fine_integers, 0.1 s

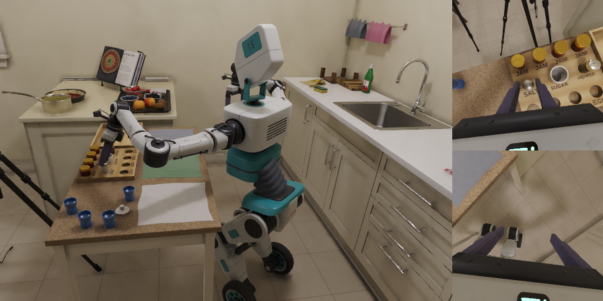R 362 -250 140, 0 0 -100, 0 -100 0, 128. L 462 556 84, 29 24 -93, 65 -76 0, 43. Base. Camera -699 1171 744, 56 -71 -44, -77 -63 4
36248,-25015,13995,31414,0,-2,12800,46176,55618,8385,-27811,-10227,-5417,4307,0,0,0

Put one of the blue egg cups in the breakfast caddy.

36216,-25010,13993,31416,1,0,12800,45108,55695,10488,-27789,-10352,-5281,4707,-5,1,0
